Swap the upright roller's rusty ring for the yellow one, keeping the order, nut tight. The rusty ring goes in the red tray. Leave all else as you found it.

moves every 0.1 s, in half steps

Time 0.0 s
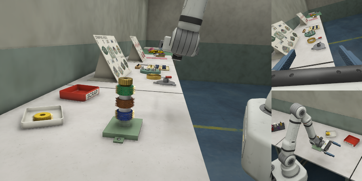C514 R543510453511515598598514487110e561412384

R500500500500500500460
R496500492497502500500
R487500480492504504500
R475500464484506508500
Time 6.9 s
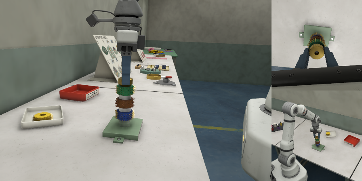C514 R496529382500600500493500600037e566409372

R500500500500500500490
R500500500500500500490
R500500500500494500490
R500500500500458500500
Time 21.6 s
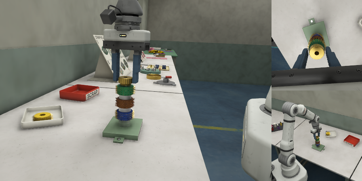C514 R496529382500600500410500544044e566408371

R500498500500616500500
R500498500500616500500
R500500500500612500500
R500500500500594500500
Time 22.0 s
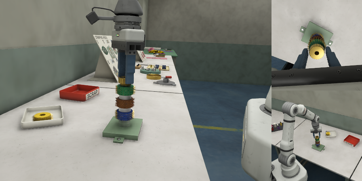C514 R496529382500600500468500595044e566408371

R500500500500572500500
R500500500500542500500
hold
hold
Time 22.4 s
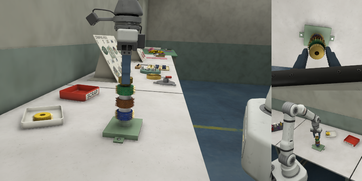C514 R496529382500600500493500600044e566408372

hold
R500498500500500500460
R500498500500500500460
R500498500500500500460
R502500501500498500460
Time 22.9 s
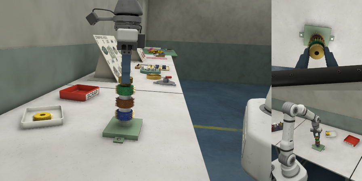C514 R496529382500600500493500600036e566408371

hold
hold
R501500498500478500500
R501500498500440500500
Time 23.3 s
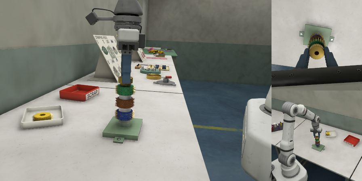C514 R496529382500600500482500598035e566408371

R501500498500406500500
R500500500500390500500
R500500500500386500500
R500500500500384500500
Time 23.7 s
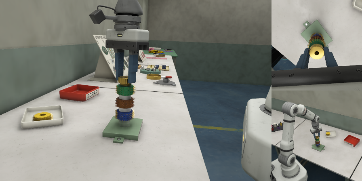C514 R496528382500600500419500559035e566408371

R500500500500384500500
R500500500500384500500
R500500500500384500500
R500500500500384500500
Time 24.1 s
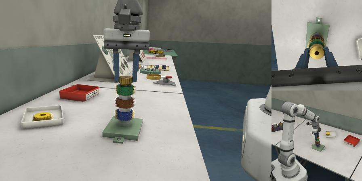C514 R496528382500600500402500482035e566408371

R500500500500386500500
R500500500499386502500
R500500500499384502500
R500500500500384500500
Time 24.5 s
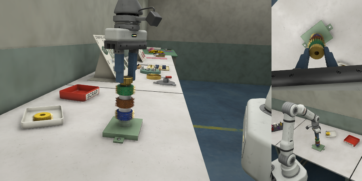C514 R496528382500600500444500417035e566408371

R500500500500384500500
R500500500497384500500
R500500500498384499500
R500500500498386499500
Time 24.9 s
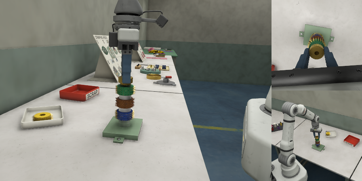C514 R496528382500600501522501402035e566408371

R500500500498386499500
R500500500498384499500
R500500500498384499500
R501500498498384499500
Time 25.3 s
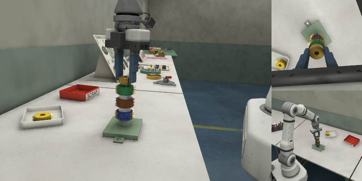C514 R496528382500600501585501448035e566408371

R501498498498384499500
R501498498498384499500
R501498498498386499500
R501498498498386499500
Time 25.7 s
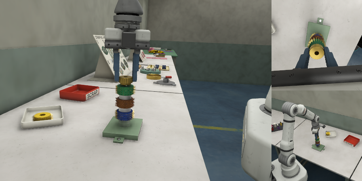C514 R496528382499600500597500525035e567408371

R501496498498384499500
R501496498500384500500
R501496498500396500500
R501494498500414500500
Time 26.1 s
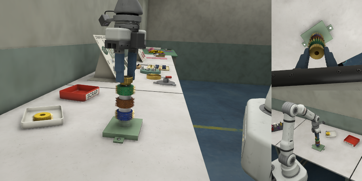C514 R496528382500600500553500585035e567408371

R501494498500442500500
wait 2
R501494498500500500500
hold
R501494498500500500510
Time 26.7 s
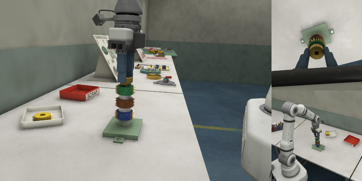C514 R496528382500600500536500593035e567408371

R501494498500500500509
hold
hold
R500500500500508500500
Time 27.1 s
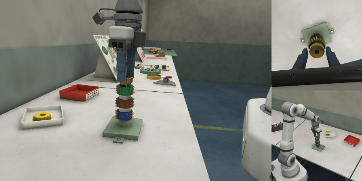C514 R496527382500600500537500593044e567408371

R499502502500542500500
R500500500500580500500
R500500500500606500500
R500500500500614500500
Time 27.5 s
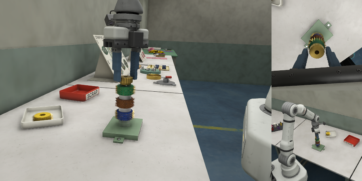C514 R496528382500600500581500559044e567408371

R500500500500614500500
R502500501501614498500
R500500500501616498500
R500500500500616500500
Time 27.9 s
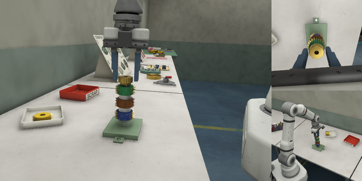C514 R496528382500600500599500483044e567408371

R500500500500616500500
R502500501500616500500
R500500500500616500500
R500500500500614500500
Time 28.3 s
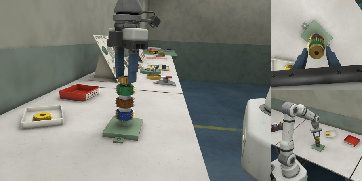C514 R496528382500600500556500417044e567408371

R500500500500614500500
R500500500500616500500
R500500500500616500500
R501500498500616500500
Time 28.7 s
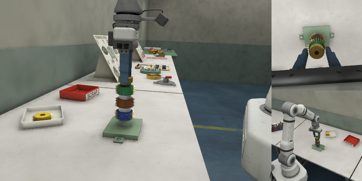C514 R496528382500600500479500402044e567408371

R500500500500614500500
R500500500500614500500
R500500500500616500500
R500500500500616500500
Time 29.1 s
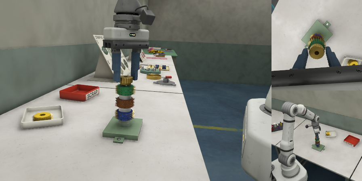C514 R496528382500600500415500448044e567408371

R500500500500616500500
R500500500500616500500
R500500500500616500500
R500500500500614500500
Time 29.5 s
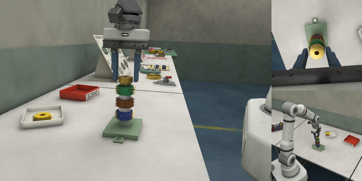C514 R496528382500600500403500525044e566408371

R500500500500614500500
R500500500500616500500
R500500500500616500500
R500500500500612500500
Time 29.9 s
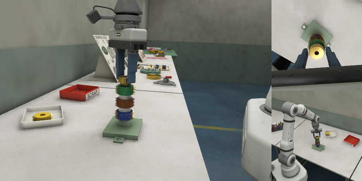C514 R496528382500600500451500587044e566408371

R500500500500594500500
R501500498500572500500
R500500500500540500500
R500500500500516500500
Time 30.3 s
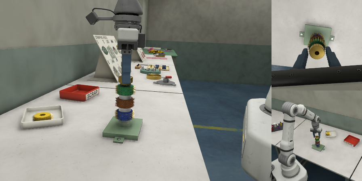C514 R496528382500600500492500600044e566408371

hold
hold
R500498500500500500460
R500498500500500500460
R500500500500500500460
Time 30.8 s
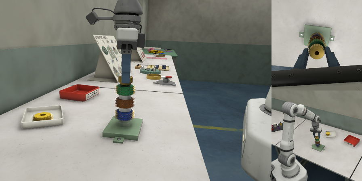C514 R496528382500600500493500600037e566408371

R500500500500498500463
hold
hold
R501500498500494500500
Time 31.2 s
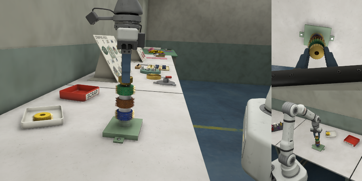C514 R496528382500600500492500600035e566408371

R501500498500460500500
R501500498500420500500
R501500498500394500500
R500500500500388500500
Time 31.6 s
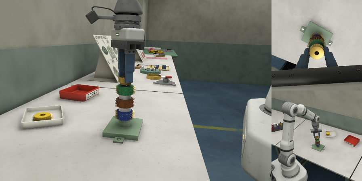C514 R496528382500600500449500586035e566408371

R500500500500386500500
R500500500500384500500
R500500500499384502500
R500500500499384502500
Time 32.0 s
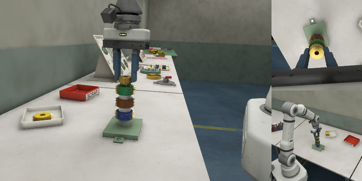C514 R496528382500600500403500523035e566408371

R500500500499384502500
R500500500499384502500
R500500500499386502500
R500500500499386502500
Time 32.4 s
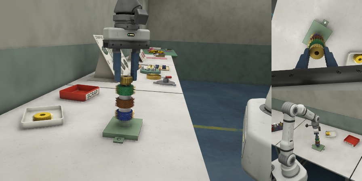C514 R496528382500600501416500445035e566408371

R500500500497384500500
R500500500497384500500
R500500500497384500500
R500500500498384499500
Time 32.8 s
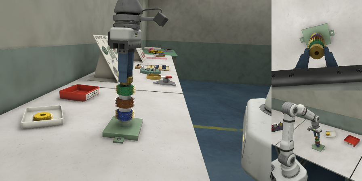C514 R496528382500600501482500402035e567408371

R500500500498384499500
R500500500497386500500
R500500500498386499500
R500500500498384499500
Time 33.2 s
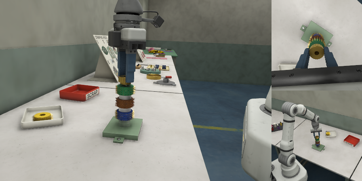C514 R496528382500600501558501418035e567408371

R501500498498384499500
R501498498498384499500
R501498498498384499500
R501498498498384499500
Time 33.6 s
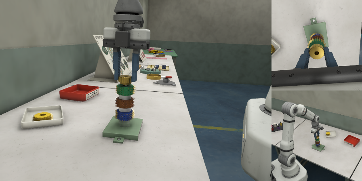C514 R496528382499600501599501486035e567408371

R501498498498384499500
R501496498498384499500
R501496498498386499500
R501496498498388499500
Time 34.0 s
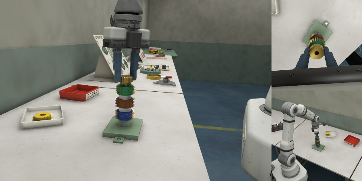C514 R496528382499600500579500561035e567408371

R501494498500404500500
R501494498500428500500
R501494498500460500500
hold
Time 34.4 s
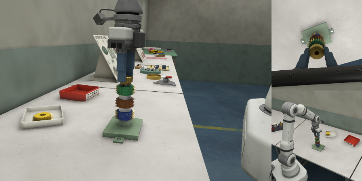C514 R496528382499600500538500593035e567408371

hold
hold
R501494498501500498510
R501494498501500498509
hold
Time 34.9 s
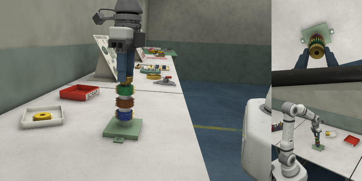C514 R496527382500600500536500593043e567408371

hold
hold
hold
R502500501500522500500
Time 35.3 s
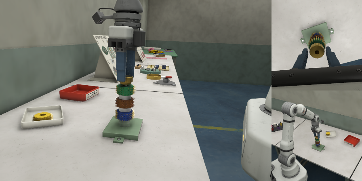C514 R496527382500600500537500593044e567408371

R502500501500562500500
R500500500500596500500
R500500500500610500500
R500500500500614500500
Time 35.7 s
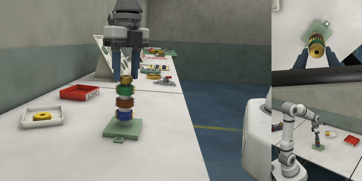C514 R497527382500600500586500551044e567408371

R500500500500616500500
R500500500500616500500
R500500500500614500500
R500500500500614500500
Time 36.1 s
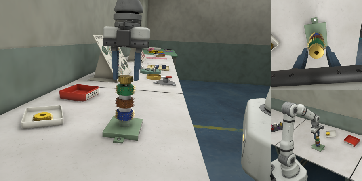C514 R496527382500600500596500473044e567408371

R500500500500616500500
R500500500500616500500
R500500500500616500500
R500500500500614500500
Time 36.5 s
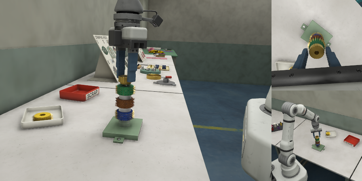C514 R496527382499600500547500412044e567408371

R500500500500614500500
R500500500498616499500
R500500500498616499500
R500500500501616498500
